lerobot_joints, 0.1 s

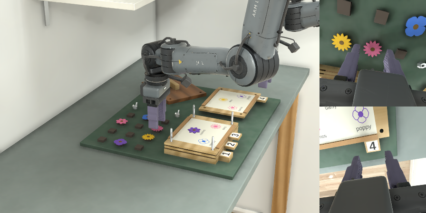R joints -45 -4 7 124 -10 -78 2, 167 -261 93, 0 0 -100, 0 -100 0, 44. L joints 3 -2 -27 80 1 -84 29, 405 64 47, 0 0 -100, 6 -100 0, 47. Torso joints 741. Base. Camera -207 1351 737, 39 -83 -41, -91 -42 -1
{"right_j1.pos": -45.2, "right_j2.pos": -4.2, "right_j3.pos": 6.9, "right_j4.pos": 123.9, "right_j5.pos": -10.5, "right_j6.pos": -78.3, "right_j7.pos": 2.3, "right_grip.pos": 47, "left_j1.pos": 3.3, "left_j2.pos": -1.6, "left_j3.pos": -26.7, "left_j4.pos": 79.8, "left_j5.pos": 0.8, "left_j6.pos": -83.6, "left_j7.pos": 29.2, "left_grip.pos": 49, "t1.pos": 741.3, "forward.pos": 0.0, "left.pos": 0.0, "turn_left.pos": 0.0}

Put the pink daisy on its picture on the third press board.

{"right_j1.pos": -45.2, "right_j2.pos": -4.2, "right_j3.pos": 6.9, "right_j4.pos": 123.9, "right_j5.pos": -10.5, "right_j6.pos": -78.3, "right_j7.pos": 2.3, "right_grip.pos": 47, "left_j1.pos": 3.6, "left_j2.pos": -1.8, "left_j3.pos": -26.6, "left_j4.pos": 77.4, "left_j5.pos": 0.8, "left_j6.pos": -81.4, "left_j7.pos": 29.2, "left_grip.pos": 50, "t1.pos": 741.3, "forward.pos": -0.1, "left.pos": -0.1, "turn_left.pos": 0.0}
